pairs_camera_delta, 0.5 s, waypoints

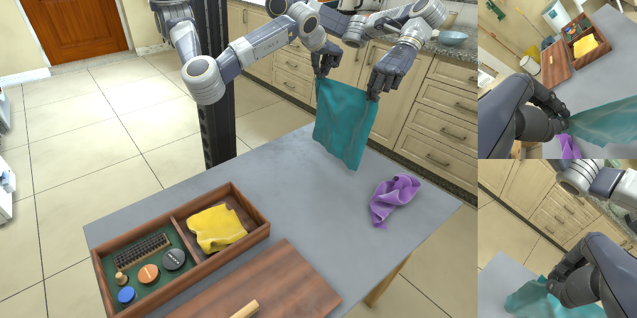R 273 -280 880, 14 70 70, 79 -51 35, 0, tips 16 38 123, 18 49 125, 5 38 120, -10 43 56, -22 42 51. L 380 -176 749, -8 82 57, 74 -34 58, 0, tips 17 -41 125, 25 -51 126, 7 -48 126, -10 -43 56, -22 -42 51. Base. Camera 654, -3 -76 -65

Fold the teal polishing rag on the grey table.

R: position x=-1 y=+17 z=+13 thumb thumb_x=+1 thumb_y=+19 thumb_z=-8 index index_x=+1 index_y=-13 index_z=-6 middle middle_x=+0 middle_y=-1 middle_z=-1 ring ring_x=+0 ring_y=+0 ring_z=+0 little little_x=+0 little_y=+0 little_z=+0 | L: position x=-1 y=+17 z=+13 thumb thumb_x=+0 thumb_y=-20 thumb_z=-8 index index_x=-4 index_y=+10 index_z=-4 middle middle_x=-2 middle_y=+10 middle_z=-6 ring ring_x=+0 ring_y=+0 ring_z=+0 little little_x=+0 little_y=+0 little_z=+0 | base forward=+0 left=+0 turn_left=+0.0
